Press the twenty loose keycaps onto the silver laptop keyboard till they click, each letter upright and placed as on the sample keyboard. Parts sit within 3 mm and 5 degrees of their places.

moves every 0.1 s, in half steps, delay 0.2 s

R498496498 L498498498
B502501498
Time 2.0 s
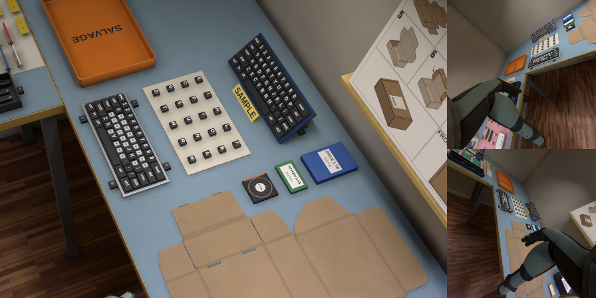C553 R474781368500600500537500593081t513490603i518589604m503590605e510749286 L380777428500600500463500407081t513510603i518411604m503411605e299753399

B506505493
B511510486
B517515480
R495498505 L495500505 B523519473
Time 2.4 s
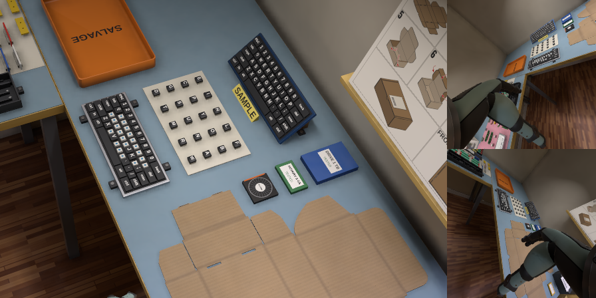C553 R475781367500600500538500592081t513490603i518589604m503590605e509749286 L381776429500600500462500408081t513510603i518411604m503411605e300753401

B528523467
B533527461
B538530456
B542533451
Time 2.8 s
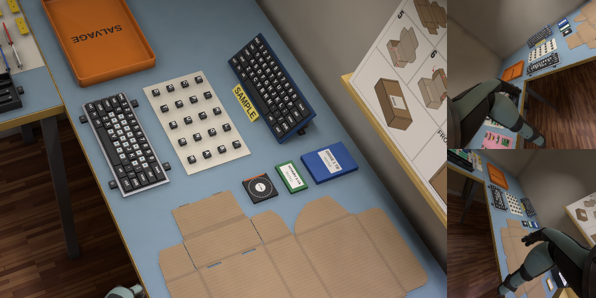C553 R477781372500600500546500589081t513490603i518589604m503590605e505749288 L390777443500600500454500411081t513510603i518411604m503411605e305754418

B545536447
B548538443
B551540440
B554541438
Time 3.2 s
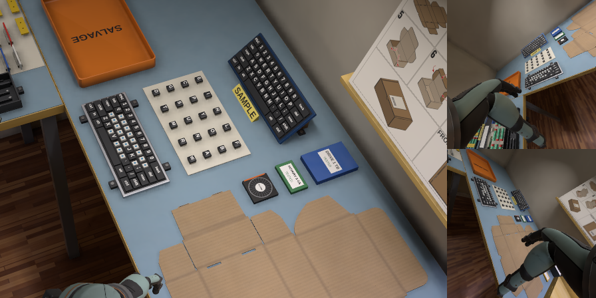C553 R483781378500600500560500580081t513490603i518589604m503590605e497749290 L407777462500600500440500420081t513510603i518411604m503411605e320754450

B555542437
B555542436
B555542436
B554542438
